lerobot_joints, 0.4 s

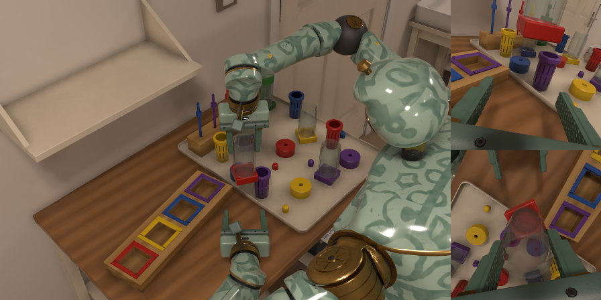R joints 124 14 -99 90 -102 106 -91, 480 -19 232, 1 -1 -100, 75 66 0, 54. L joints 68 55 -103 130 -45 -35 -62, 429 51 81, 59 -79 -13, -80 -60 0, 78. Torso joints 265. Base. Camera -66 707 1017, 48 -58 -66, -79 -61 -4
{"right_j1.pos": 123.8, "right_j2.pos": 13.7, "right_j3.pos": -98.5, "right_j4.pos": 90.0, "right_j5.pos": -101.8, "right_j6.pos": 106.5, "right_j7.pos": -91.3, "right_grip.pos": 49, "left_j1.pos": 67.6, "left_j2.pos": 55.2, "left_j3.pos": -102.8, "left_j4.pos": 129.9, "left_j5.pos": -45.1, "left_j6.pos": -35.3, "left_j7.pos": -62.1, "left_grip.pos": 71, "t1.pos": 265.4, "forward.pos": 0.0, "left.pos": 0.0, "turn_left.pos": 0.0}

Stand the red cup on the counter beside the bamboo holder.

{"right_j1.pos": 113.5, "right_j2.pos": 10.6, "right_j3.pos": -101.3, "right_j4.pos": 92.6, "right_j5.pos": -107.3, "right_j6.pos": 96.8, "right_j7.pos": -80.8, "right_grip.pos": 39, "left_j1.pos": 67.6, "left_j2.pos": 55.2, "left_j3.pos": -102.8, "left_j4.pos": 130.0, "left_j5.pos": -45.1, "left_j6.pos": -35.3, "left_j7.pos": -62.1, "left_grip.pos": 71, "t1.pos": 265.4, "forward.pos": 0.1, "left.pos": 0.0, "turn_left.pos": 0.0}
